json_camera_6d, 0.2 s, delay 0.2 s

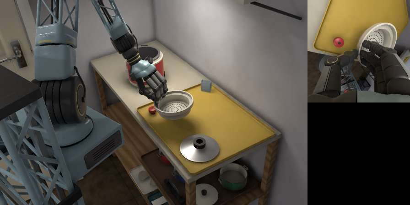R 11 -25 1445, 49 82 29, 70 -18 -69, 0, tips 0 -12 174, 30 16 178, 0 11 176, -30 17 178. Camera 949, -8 -80 -59
{"arm": {"position": [0.011, -0.025, 1.445], "rotation": [0.516, -0.541, 0.664, 0.700, -0.181, -0.691], "gripper": 0.000, "thumb": [0.000, -0.012, 0.174], "index": [0.030, 0.016, 0.178], "middle": [0.000, 0.011, 0.176], "ring": [-0.030, 0.017, 0.178]}}

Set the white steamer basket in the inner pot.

{"arm": {"position": [0.003, -0.048, 1.451], "rotation": [0.528, -0.537, 0.659, 0.694, -0.175, -0.699], "gripper": 0.000, "thumb": [0.000, 0.011, 0.162], "index": [0.030, -0.002, 0.171], "middle": [0.000, 0.000, 0.171], "ring": [-0.030, 0.000, 0.171]}}
